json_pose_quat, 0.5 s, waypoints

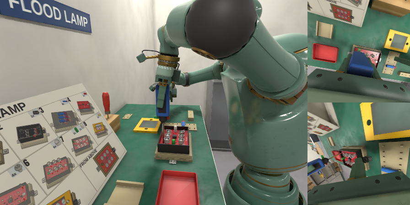R 443 -24 882, 0 67 -74, -1 -74 -67, 0. L 438 175 982, 18 -1 -98, -2 -100 1, 42. Base. Camera 364 729 1137, 17 -95 -27, -99 -17 -3
{"right": {"position": [0.443, -0.024, 0.882], "rotation": [0.361, -0.933, 0.005, 0.000], "gripper": 0.000}, "left": {"position": [0.438, 0.175, 0.982], "rotation": [0.004, 0.996, -0.008, 0.089], "gripper": 0.042}, "base": [0.000, 0.000, 0.000]}

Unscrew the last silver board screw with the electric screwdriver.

{"right": {"position": [0.442, -0.019, 0.882], "rotation": [0.348, -0.937, 0.002, 0.003], "gripper": 0.030}, "left": {"position": [0.440, 0.175, 1.004], "rotation": [0.005, 0.997, -0.010, 0.079], "gripper": 0.032}}
